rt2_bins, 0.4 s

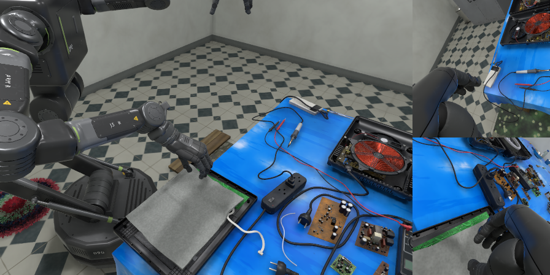R 454 -352 91, 8 -3 -100, 97 -21 8, 24, tips 15 27 124, 21 66 125, 4 66 125, -13 66 122, -27 68 109. L 600 -3 447, -1 0 -100, -100 0 1, 96, tips 15 12 123, 21 -106 124, 4 -106 125, -13 -107 122, -28 -104 102. Camera 428 -914 667, 8 77 -63, 99 -10 0

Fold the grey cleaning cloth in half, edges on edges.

0 145 118 124 130 131 185 193 128 128 128 128 128 128 128 128 128 128 128 128 128 128 128 128 128 128 128 128 128 0 128 128 128 128 128 128 128 128 128 128 128 128 128 128 128
